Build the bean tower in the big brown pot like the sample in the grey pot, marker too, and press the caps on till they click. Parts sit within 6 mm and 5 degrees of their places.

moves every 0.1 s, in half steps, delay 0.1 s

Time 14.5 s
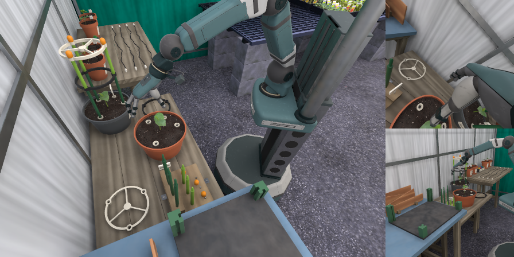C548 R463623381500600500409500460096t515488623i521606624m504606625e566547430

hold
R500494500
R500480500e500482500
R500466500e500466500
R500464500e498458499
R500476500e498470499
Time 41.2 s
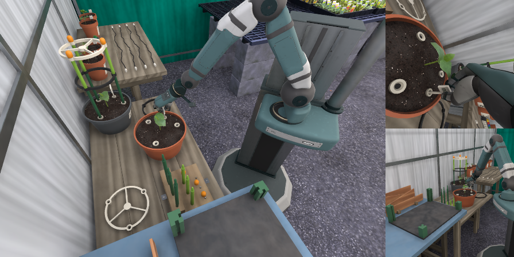C548 R467661424484589542407500464004t516537624i524555626m507555626e555544406

R503482495500498500500t499490500i500512500m500511500
R505466489t499488500i500514500m500514500
R507442478495502497500m500510500
R512426467487506494500
R517426453480512494500
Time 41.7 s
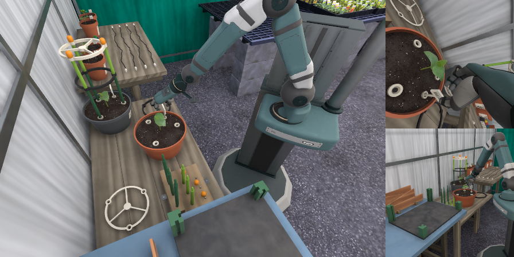C548 R469652421485590540406500465030t515524624i524570626m507570625e561540404

R520438441474518492500
R520458434469522492500
R517474435469524492500
R515486438468526493500
R511490440470526494500
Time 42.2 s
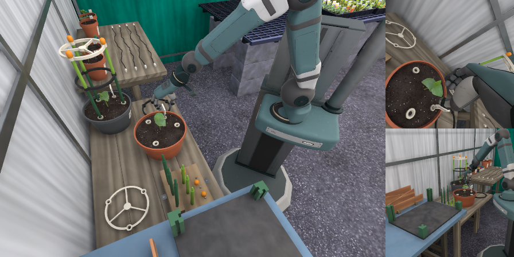C548 R474640405496598519402500482032t515523624i524570626m507570625e573534399

R512496443471526497500
R511498445472526498500
R511502445471528500500
R511504447470528502500
R511508447472528503500
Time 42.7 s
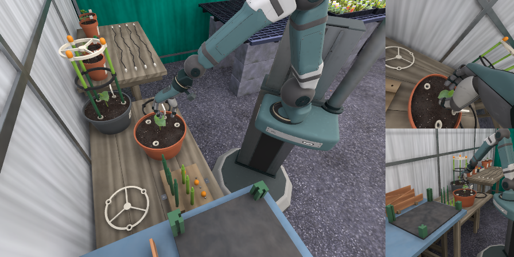C548 R477640390499600494400500506032t515523624i524570626m507570625e576533397

R510510449471526504500
R509512446471524504500
R511514445469524506500
R512518438467522509500
R512522436468520512500
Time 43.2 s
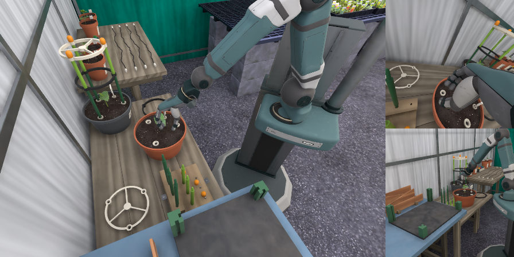C548 R479642376491595469404500529032t515523624i524570626m507570625e576533394

R512530428468516512500
R511534423465512513500
R508538419468508512500
R506538422473502511500
R499532432483498508500
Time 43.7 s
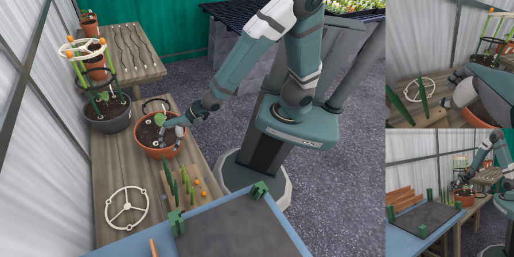C548 R481650356477581446408500540032t515523624i524570626m507570625e570536389

R492524444491496503500
R487516455496494502500
R487512462499494502500
R492506476500496500500
hold
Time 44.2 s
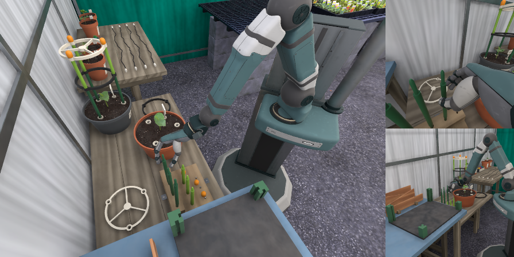C548 R479655344477577440407500536032t515523624i524570626m507570625e561541383

hold
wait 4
R498500499t500505500i500494500m500495500
R499500497
Rt500505500i500493500m500495500
Rt500504500i500493500m500495500
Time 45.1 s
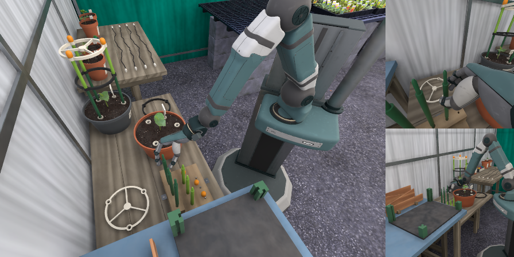C548 R479655343477577440407500535025t515527624i524566626m507567625e561541382

Rt500504500i500493500m500495500
Rt500504500i500493500m500494500
Rt500504500i500493500m500494500
Rt500504500i499493499m500494500
Rt499500500i499498499m500494500
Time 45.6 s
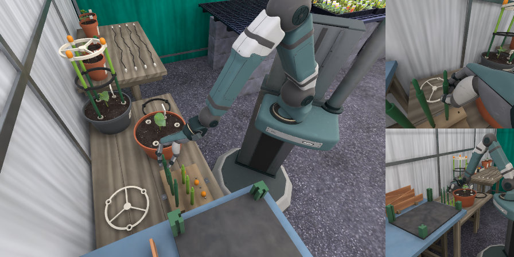C548 R479655343477577440406500535010t516532625i525556626m507558626e561541382

Rt500502499i499497499m500499499
Rt500508498i499495499m500498499
Rt501513497i499493498m499497498
Rt501512497
R500498500m499496498
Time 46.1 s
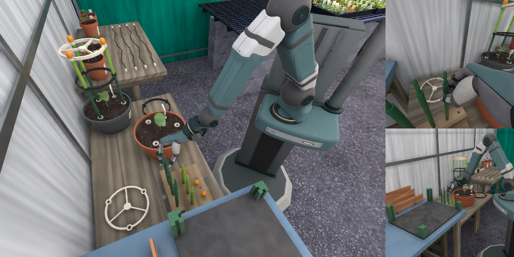C548 R479655343477577440406500535007t515533625i524554626m507556626e561541382

R500484500
R500468500
R500448500t501511497i498493498m500496498
R500436500t501512496i498493497
R499436502i498492497m500495498
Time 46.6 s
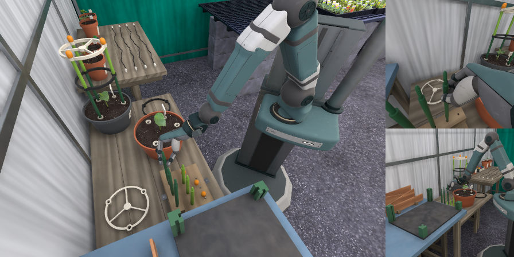C548 R479649343477577440407500535007t515533625i525554626m506555625e565538384

R497442508
R491448525502504501500
R485448548502508501500t502513496
R480442566503512499500m500495497
R478438577503514499500
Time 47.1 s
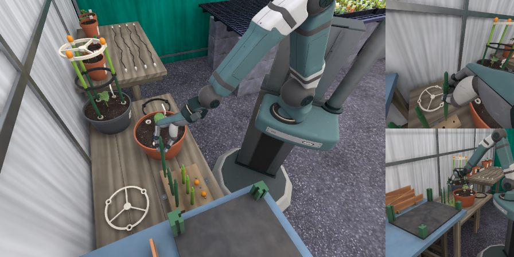C548 R477635348475577441408499538006t515533624i525553626m506556626e576533389

R471442584503516499500t502514496i497492497m500494497
R466450588504516501500
R460464589506516499500
R459472590504516498500t503514496
R463484581503516499500
